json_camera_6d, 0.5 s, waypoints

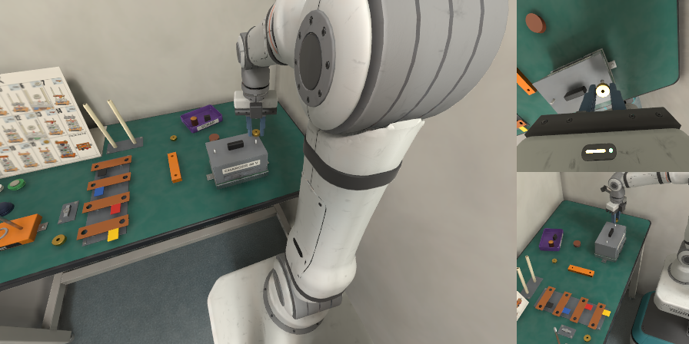R -7 -123 627, 0 64 77, 100 -3 2, 25. Camera 555, 0 -64 -77
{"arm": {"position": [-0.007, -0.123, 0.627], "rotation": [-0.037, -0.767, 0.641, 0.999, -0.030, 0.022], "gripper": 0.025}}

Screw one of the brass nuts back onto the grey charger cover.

{"arm": {"position": [-0.007, -0.105, 0.648], "rotation": [-0.037, -0.773, 0.634, 0.999, -0.030, 0.022], "gripper": 0.000}}
